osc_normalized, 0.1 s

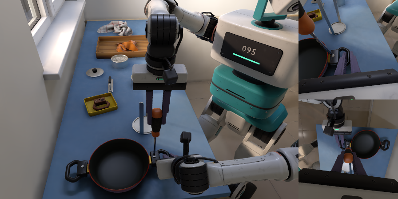R 542 -40 237, 1 0 -100, 77 -63 1, 28. L 500 -12 44, -38 -60 -70, -84 54 0, 13. Base. Camera 856 266 660, -53 -57 -63, -74 67 2

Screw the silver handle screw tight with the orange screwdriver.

[0.003, -0.002, 0.000, 0.001, -0.001, 0.341, 0.71, 0.000, 0.000, 0.000, 0.000, 0.000, 0.000, 1.00, 0.000, 0.000, 0.000]
